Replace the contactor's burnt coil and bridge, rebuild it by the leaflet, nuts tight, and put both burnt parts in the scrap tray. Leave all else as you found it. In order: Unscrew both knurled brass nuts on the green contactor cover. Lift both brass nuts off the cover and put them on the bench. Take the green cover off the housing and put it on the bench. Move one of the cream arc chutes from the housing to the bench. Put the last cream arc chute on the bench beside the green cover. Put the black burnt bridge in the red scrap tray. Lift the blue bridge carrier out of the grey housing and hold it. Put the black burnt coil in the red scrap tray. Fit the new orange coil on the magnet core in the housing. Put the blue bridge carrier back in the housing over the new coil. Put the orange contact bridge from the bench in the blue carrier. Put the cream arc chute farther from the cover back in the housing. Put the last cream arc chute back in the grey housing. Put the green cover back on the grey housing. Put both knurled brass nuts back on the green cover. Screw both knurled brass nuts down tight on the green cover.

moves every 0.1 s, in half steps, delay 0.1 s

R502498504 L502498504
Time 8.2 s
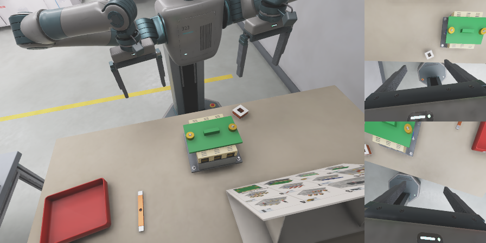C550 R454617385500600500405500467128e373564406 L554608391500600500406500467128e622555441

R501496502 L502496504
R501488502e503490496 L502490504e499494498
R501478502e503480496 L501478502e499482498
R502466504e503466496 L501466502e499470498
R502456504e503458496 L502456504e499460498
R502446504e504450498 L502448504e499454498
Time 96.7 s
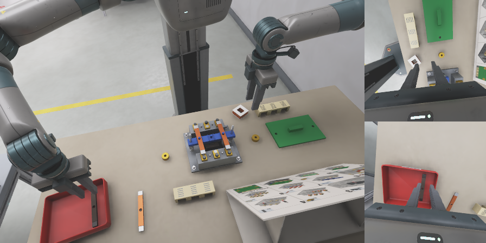C550 R409651306500600500595500531029e366552373 L550636376500600500516500401042e631560397

R593500548 L403472436e402484434
R582518543 L400478435e398486439
R564530536 L397484434
R545536526 L397492434
R527532517 L403504436
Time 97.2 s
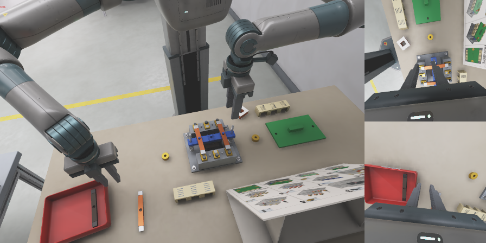C550 R427652315500600500595500531029e370553370 L528630361500600501516501401042e609556382

R516520509 L421520449
L445534464
L470546482
L490548494
L500542500
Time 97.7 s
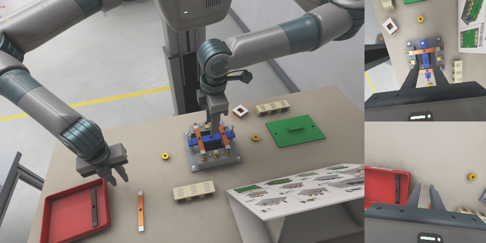C550 R431657316500600500595500531029e371556368 L511635350500600501516501401042e592559376

L502530504
hold
hold
L501500502
hold
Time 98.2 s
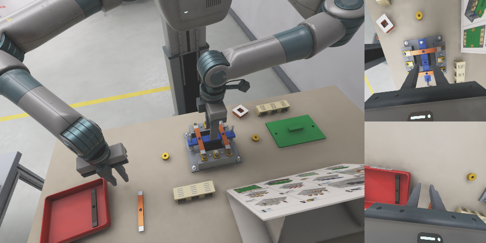C550 R431657316500600500595500531029e371556368 L511641350500600500516500401042e591563377

hold
L502498504
hold
L503498505
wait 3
L502516504
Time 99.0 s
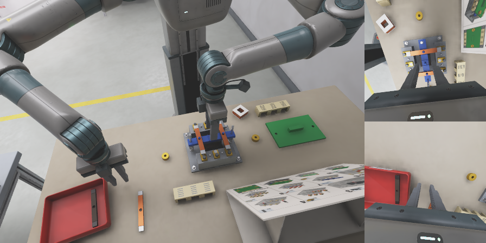C550 R431657317500600500595500531029e371556368 L511641350500600500516500401042e592563377

L502536504
R502498504 L502550504
L501548502
L501538502
L501528502
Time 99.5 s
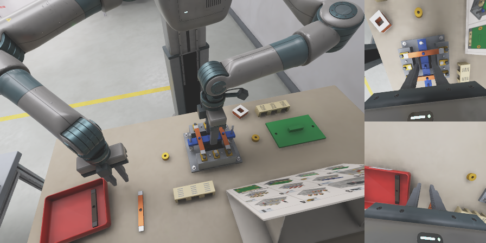C550 R431657317500600500595500531029e371556368 L511650350500600501516500401042e591568378

L502516504
hold
hold
L501498502498500501472
hold
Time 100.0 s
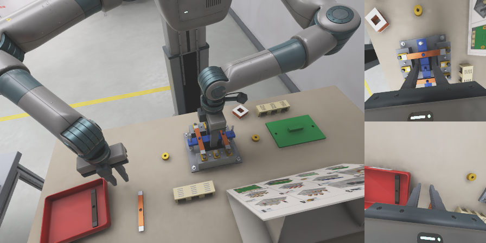C550 R431657317500600500595500531029e371556368 L512653350500600500516500401040e591570378

hold
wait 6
L498498501
hold
hold
L501498502
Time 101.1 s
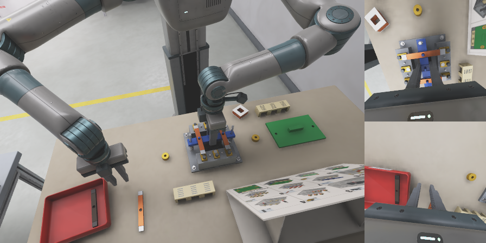C550 R431657317500600500595500531029e371556368 L511653350500600500516500401026e591570378

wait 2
L501492502
L501486502
L501476502
L500464504
L500458504
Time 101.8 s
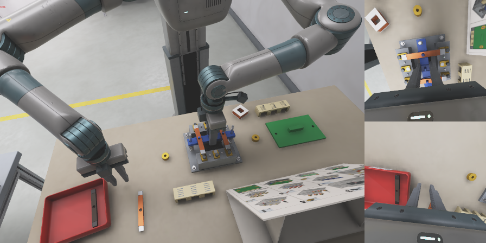C550 R431657317500600500595500531029e371556368 L511651350500600500516500401026e591570378

L501454502
L501454502
L501456502
L502458504
L502456504
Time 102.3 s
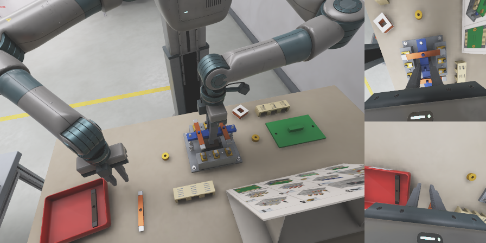C550 R431657317500600500595500531029e371556368 L511643350500600500516500401026e592564377

L502450504
R505494504500498500531 L503444501
R522484511498490501500 L512444496
R544472520498478501500 L527450486
R571456532500464500500 L554460469
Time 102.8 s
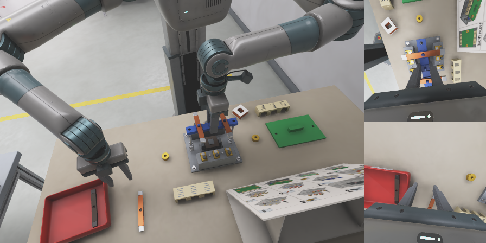C550 R432656317500600500595500532060e371555368 L512633350500600500516500401026e593558377

R593444539500454500500e530486466 L581470453
R605438544500446500500e539486459 L599484443
R607436548500444500500e549482451 L605494438500500500500
R608436549500444500500e553482450 L605500438
R607436548500444500500e562486447 L604502436
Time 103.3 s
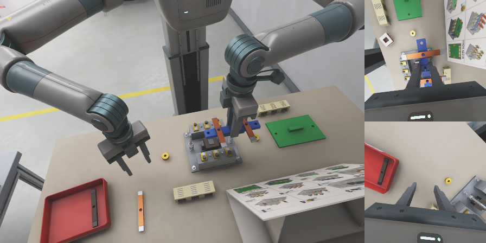C550 R451645325500600499578500563060e378553361 L529628339499600500516500401026e604554380

R607438548503444501500e572488444 L604500436
R610444550503444501500e577486441 L603500439
R614458553502444499500e588488440 L601502442
R617468551500444500500 L592502447
R620474552500444500500 L574498456
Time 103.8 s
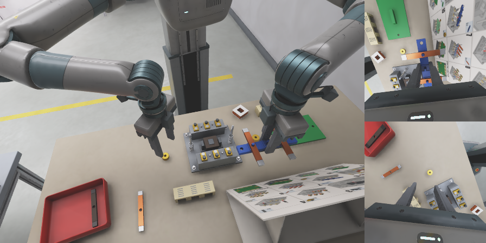C550 R475633335500600500544500590060e393549349 L551630325500600501516501401026e613554384

R621482554500444500500 L552498470
R619490555502444499500 L528498485
R617502554502446499500e624508457 L513496495
R599518545500452500500e609512467
R574538533500460500500
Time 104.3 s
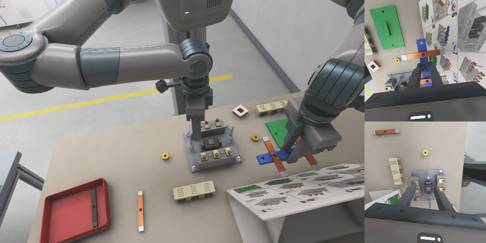C550 R501630346500600500503500600060e418549337 L562630318500600500516500401026e615554385

R543562520499474498500
R517580511
R505582504
R499576503
R499556503
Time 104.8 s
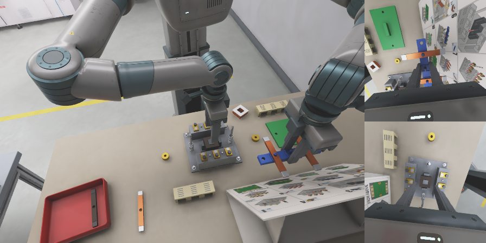C550 R511643350500600500484500599060e430558335 L562630318500600500516500401026e615554385

R499540503
hold
R502508504500500500500
hold
hold
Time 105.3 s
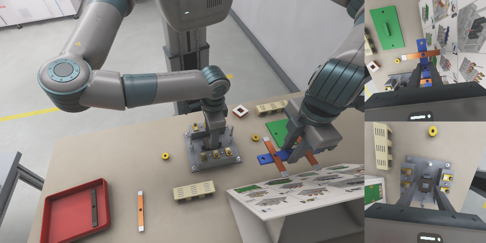C550 R511652350500600500484500599060e430563336 L562630318500600500516500401026e615554385

R499498503
hold
hold
R499498503
hold
R499498503
hold
R499498503
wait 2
R499516503
R502532504e510514502
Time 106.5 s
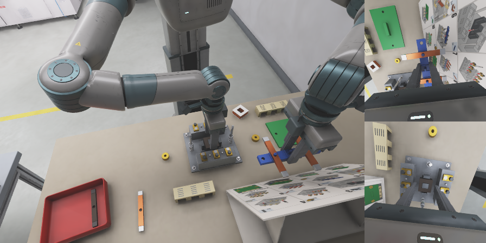C550 R511652350500600500484500599060e430564336 L562630318500600500516500401026e615554385

R502538504
R501530502
R499518503
hold
hold
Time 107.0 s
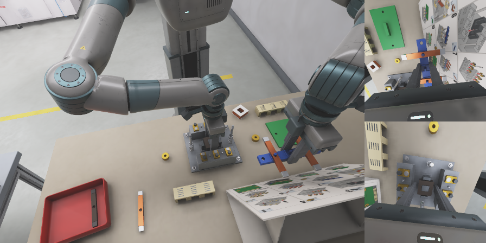C550 R511659350500600500484500599060e431567336 L562630318500600500516500401026e615554385

R501498502500500500476
hold
hold
hold
hold
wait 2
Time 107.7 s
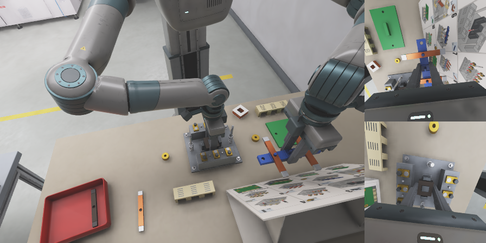C550 R511659350500600500484500599048e431567336 L562630318500600500516500401026e615554385

hold
hold
R502498504
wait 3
R502492504
R501486502
R501478502
R499472503
R499468503
R500466504
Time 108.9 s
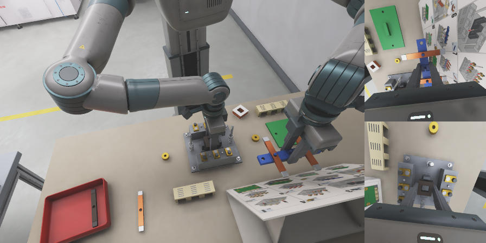C550 R511657350500600500484500599048e431565336 L562630318500600500516500401026e615554385

R502458504
R502446504
R501432502
R499420503
R499412503
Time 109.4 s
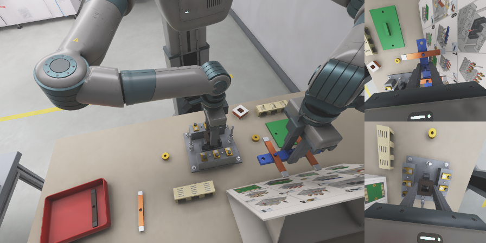C550 R511647350500600500484500599048e430560335 L562630318500600500516500401026e615554385

R496410502e495446496
R479420495e478446501
R457434482500498500500
R425456470500496500500
R401478458
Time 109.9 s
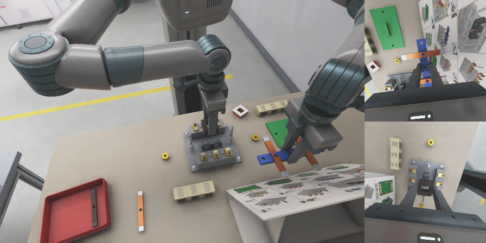C550 R508629349500600500483500599048e425549335 L563630318500600500516500401026e615554385

R386496452500496500500
R383508451498496501500
R383512451498496501500e396500551
R386516452499496503500e403498551 L502494504
R388518451501496502500e414498552
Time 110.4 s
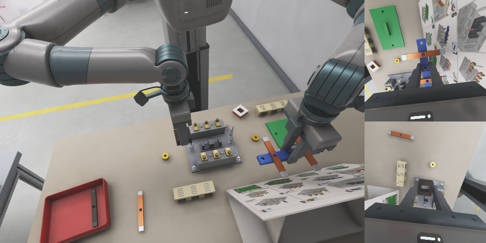C550 R484629338501600500480500598048e400547344 L562630318500600500516500401026e615554385

R388520451501496502500
R386522452498496501500
R384526453498496501500
R386524452498496501500
R388522451498496501500
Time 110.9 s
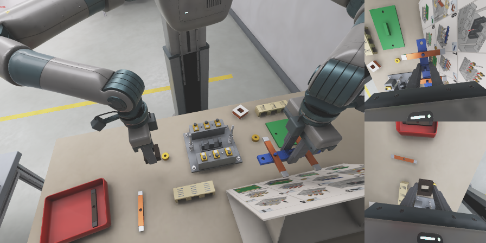C550 R459634326500600500477500597048e382548357 L562630318500600500516500401026e615554385

R388524451498496501500
R386524452498496501500e463500538
R386524452498496501500e471498531
R386522452
R386522452498496501500
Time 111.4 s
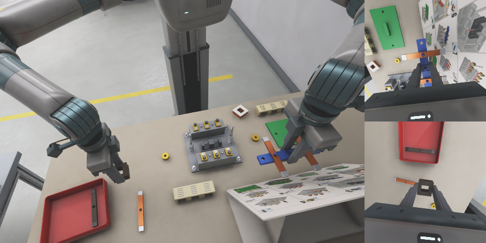C550 R434640315500600500474500597048e371549368 L562630318500600500516500401026e615554385

R386522452
R388522451498496501500
R388524451498496501500
R392522453498496501500
R400520456
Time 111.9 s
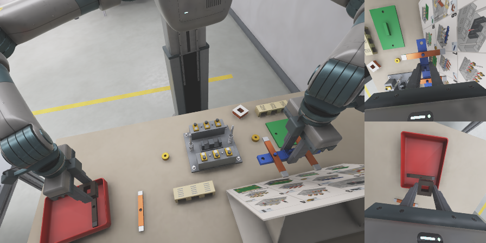C550 R408647303501600500471500596048e367550373 L562630318500600500516500401026e615554385

R419514466499498503500
R439510475499498503500
R466502486
hold
hold
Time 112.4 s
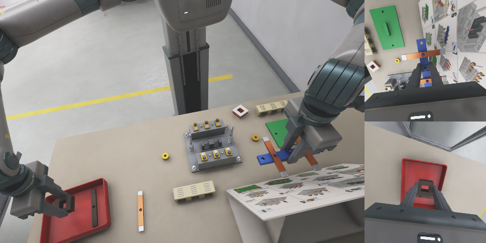C550 R391651295500600500469500595048e367552372 L562630318500600500516500401026e615554385

hold
hold
hold
R502518504e511504487
R503540505e516512483
R503552505e520516478
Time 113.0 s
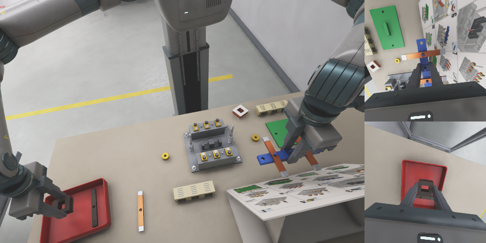C550 R390652295500600500469500595048e368552372 L562630318500600500516500401026e615554385

R502548504
R499538503
R500528504
R502514504
hold
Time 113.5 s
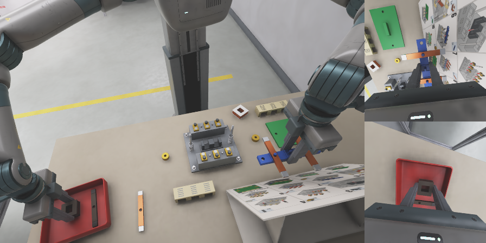C550 R391662295500600500469500595048e370555369 L562630318500600500516500401026e615554385

hold
hold
R501498502500500500512
hold
hold
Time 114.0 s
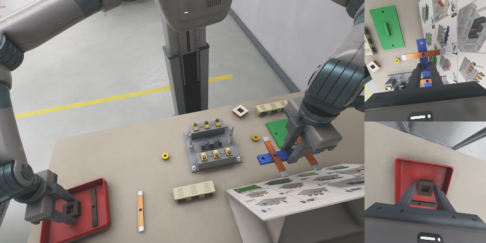C550 R391663295500600500469500595060e371556369 L562630318500600500516500401026e615554385

R502496504
R502488504
R502476504
R502460504
R500446504
R516438514500498500500
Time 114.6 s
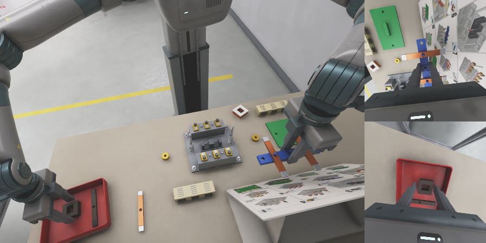C550 R391660295500600500469500595060e370554369 L562630318500600500516500401026e615554385

R545434530
R575442548500496500500
R598454561500494500500
R607468570500494500500
R613472572500494500500
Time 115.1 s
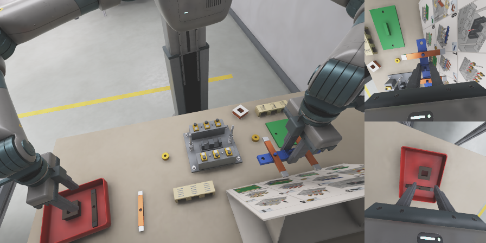C550 R401648302500600500467500594060e366550374 L562630318500600500516500401026e615554385

R614474573502494499500e510492485
R614474573502494499500
R614474573502494499500
R614474573502494499500
R613474572501494497500
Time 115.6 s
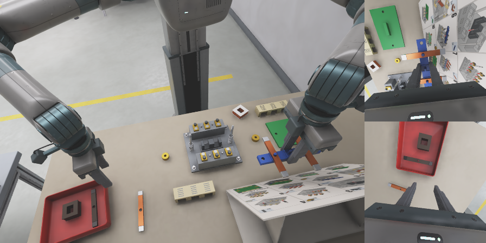C550 R426643317499600499463500593060e367549373 L562630318500600500516500401026e615554385

R613474572502494499500
R614474573502494499500e547496448
R613474572502494499500
R613474572500494500500
R613474572500494500500
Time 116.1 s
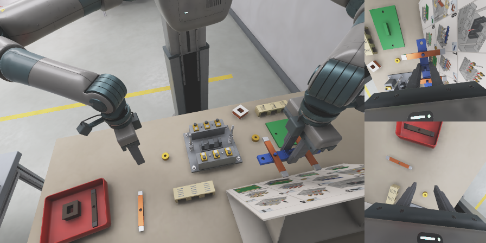C550 R451637332500600500458500591060e375549363 L562630318500600500516500401026e615554385

R614474573
R614474573502494499500e592500431
R614480573502494499500e601500431
R614486573502494499500e616502432
R614492573502494499500
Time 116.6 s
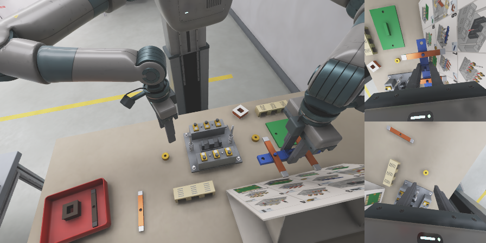C550 R476632348500600499455500589060e393549349 L562630318500600500516500401026e615554385

R615496573500494500500
R615498573499494498500
R614498573499494498500
R614498573501494497500e648512467
R616498574502494499500
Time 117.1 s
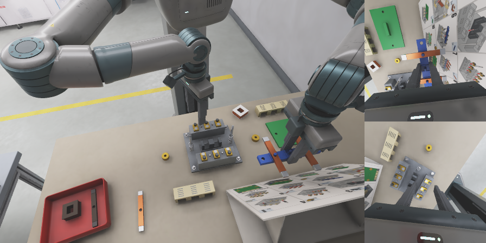C550 R502632363500600499451500587060e423552336 L562630318500600500516500401026e615554385

R615498573500494500500
R615496573500494500500
R614502573500494500500
R611508573501494497500
R598528566501494497500
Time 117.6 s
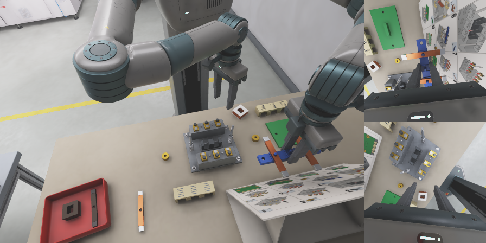C550 R527632379499600500447500585060e458555333 L562630318500600500516500401026e615554385

R577554552499494498500
R556582538e565558524
R539602527499496498500
R526600520501496497500
R519584515501496497500
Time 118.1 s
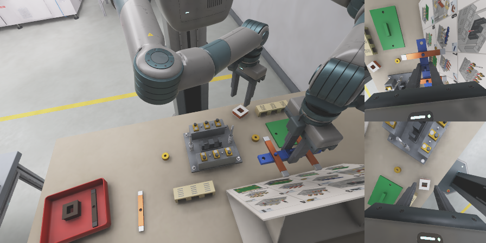C550 R544645389499600500444500583060e479566338 L563630318500600500516500401026e615554385

R512556510499496498500
R506528506
hold
hold
hold
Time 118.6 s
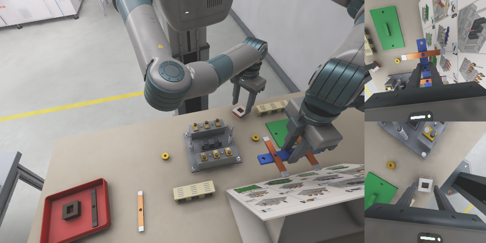C550 R547657391500600500442500581060e482574341 L563630318500600500516500401026e615554385

hold
hold
R496498500
hold
hold
hold
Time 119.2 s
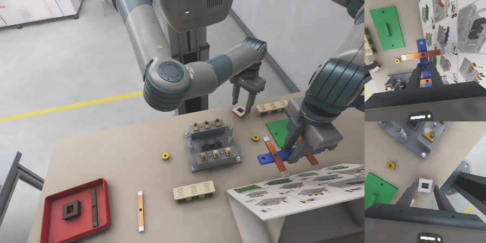C550 R547657391500600499442500581060e481574341 L563630318500600500516500401026e615554385

hold
R501516502
R501532502
R501538502
R499532503
R499518503
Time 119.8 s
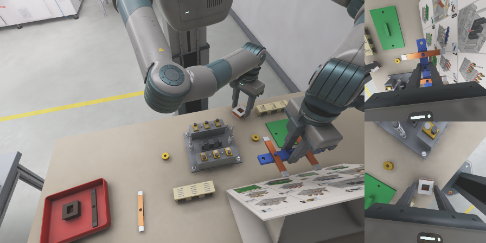C550 R547662391500600500442500581060e481577342 L563630318500600500516500401026e615554385

hold
hold
R499498503500500500476
hold
hold
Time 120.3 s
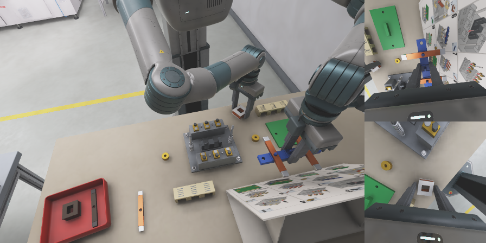C550 R547664391500600500442500581048e481578342 L563630318500600500516500401026e615554385

R498498501
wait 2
R498484501
R498464501500502500500
R498432501500506500500
R499404503500512500500
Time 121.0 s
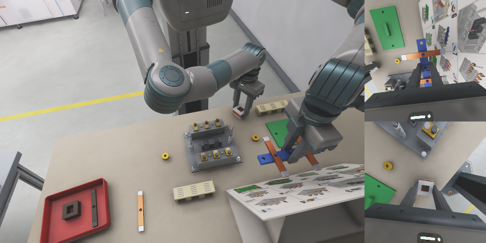C550 R547661391500600500442500582048e481577342 L563630318500600500516500401026e615554385

R497386504500516500500e501430481
R496380502500518500500
R495390498500516500500
R493408495500514500500
R482432483500512500500
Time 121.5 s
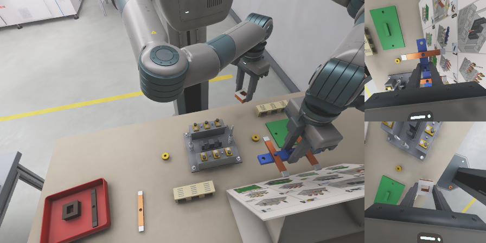C550 R547637390500600500452500588048e481563338 L563630318500600500516500401026e615554385

R466452466500512500500
R447468442500514500500
R431478426500516500500
R421484415500518500500
R417486412500518500500
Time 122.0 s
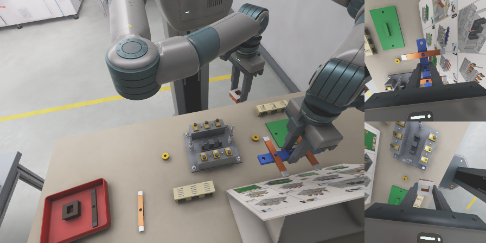C550 R537629379501600500462500593048e469556334 L563630318500600500516500401026e615554385

R418486410500520500500e376478493
R418486410499520503500
R419494411498520501500
R423504414498518501500
R436520430498516501500
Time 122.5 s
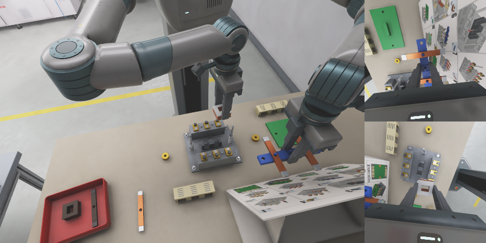C550 R519627359500600500476500597048e441552333 L562630318500600500516500401026e615554385

R453534450500512500500
R475554475500508500500
R491568491
R498572501
R502566504498500501500
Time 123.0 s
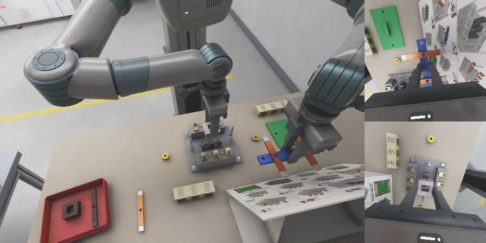C550 R511638350500600501484499599048e428557335 L562630318500600500516500401026e615554385

R500556504e509532504
R499544503e506522503
R499532503
R500522504
hold
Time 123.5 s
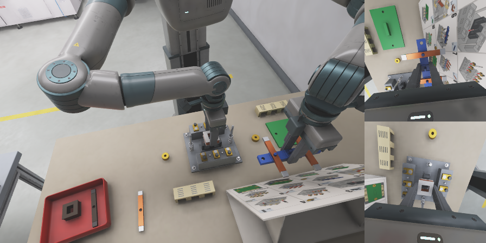C550 R511649350500600500484500599048e429564336 L562630318500600500516500401026e615554385

R502502504
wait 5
R502496504
hold
hold
hold
hold
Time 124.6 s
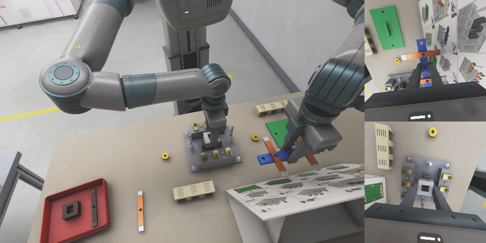C550 R511651350500600500483500599048e430565336 L562630318500600500516500401026e615554385

R500502504
R500506504
R500510504
R501510502
R501510502
R501510502
